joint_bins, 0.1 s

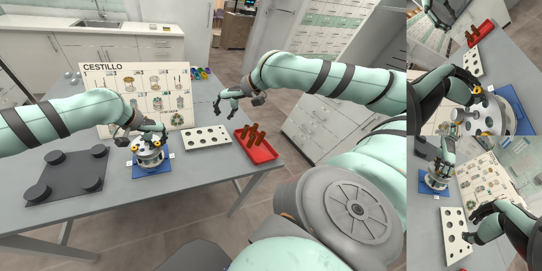R joints 105 122 -92 130 116 -59 26, 397 -371 202, 0 0 -100, 94 34 0, 28, tips 13 19 104, 20 60 105, 5 59 105. L joints 102 23 -81 78 122 -57 -3, 468 -149 116, 0 2 -100, 0 100 2, 15, tips 15 -26 104, 20 -53 105, 5 -53 105. Torso joints 222. Base. Camera 139 -54 497, 52 -47 -71, -60 -80 9

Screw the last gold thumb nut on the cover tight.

128 128 128 128 128 128 128 89 128 128 128 128 128 128 128 128 128 125 121 135 114 142 108 106 0 127 127 128 128 128 128 128 128 128 128 128 128 128
